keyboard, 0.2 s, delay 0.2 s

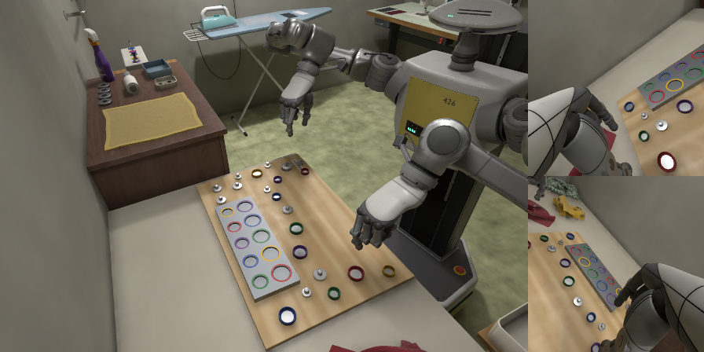R 67 477 818, 0 100 0, -69 0 -72, 35, tips 13 15 134, 16 85 136, 7 47 80, -10 44 72. L 189 526 437, 1 100 0, 89 -1 45, 33, tips 13 -17 134, 17 -84 135, 7 -47 80, -11 -44 71. Base. Camera 713, -4 62 78, 100 7 0

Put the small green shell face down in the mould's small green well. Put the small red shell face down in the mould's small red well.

R> d5 f27 w9 q5 x9 thumb -2 1 -1 index 0 -6 -1 middle 0 0 -2 ring 0 0 -2 L> a12 f18 s3 e2 x4 thumb 0 1 0 index -1 2 0 middle 0 0 1 ring 0 0 2
